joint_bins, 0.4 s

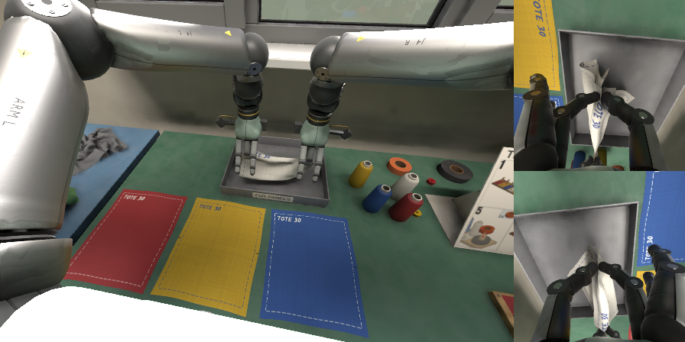R joints 117 12 -118 83 -72 28 -21, 587 -76 941, 0 -1 -100, -100 1 0, 0, tips 0 -11 145, 23 77 145, 0 6 147, -23 77 145. L joints 117 17 -118 85 -73 27 -24, 587 113 938, -1 0 -100, 100 1 -1, 0, tips 0 12 144, 23 -85 143, 0 -6 144, -23 -78 145. Torso joints 648. Base. Camera 133 14 1372, 65 11 -75, 16 -99 0

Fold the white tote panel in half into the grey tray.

129 133 127 132 128 127 127 0 128 128 128 128 128 128 128 128 128 128 128 128 127 124 130 126 128 128 130 0 128 128 128 128 128 128 128 128 128 128 128 128 128 129 136 128
